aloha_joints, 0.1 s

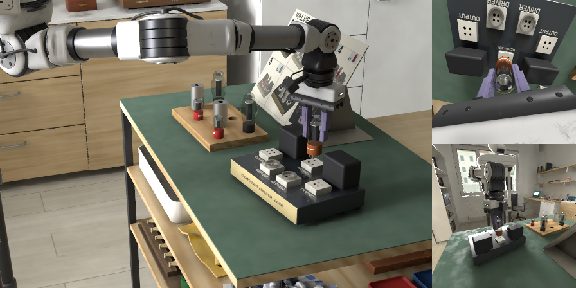R joints 49 102 -104 71 -74 81 163, 849 -155 139, 0 1 -100, -59 81 0, 34. Torso joints 639. Base. Camera 262 -1538 773, 23 89 -41, 97 -25 0
[0.849, 1.780, -1.809, 1.232, -1.284, 1.415, 2.843, 0.31, 0.639, 0.000, 0.000, 0.000]

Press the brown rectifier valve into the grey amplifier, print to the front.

[0.851, 1.774, -1.805, 1.234, -1.292, 1.416, 2.845, 0.00, 0.639, 0.000, 0.000, 0.000]
